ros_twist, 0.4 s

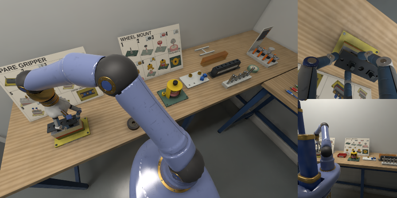R 375 425 111, -3 -1 -100, -17 99 0, 50, tips 0 -31 146, 30 18 146, -29 18 147. Base. Head -14 54. Camera 11 133 666, 57 -14 -81, -24 -97 0

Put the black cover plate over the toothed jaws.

twist: {linear: {x: 0.002, y: -0.002, z: -0.014}, angular: {x: 0.00, y: 0.00, z: 0.00}}
gripper: {position: 0.035}
thumb: {thumb_x: 0.000, thumb_y: 0.000, thumb_z: 0.000}
index: {index_x: 0.000, index_y: 0.000, index_z: 0.000}
middle: {middle_x: 0.001, middle_y: -0.003, middle_z: -0.002}
cmd_vel: {linear: {x: 0.000, y: 0.000}, angular: {z: 0.000}}
head: {pan: 0.00, tilt: 0.00}
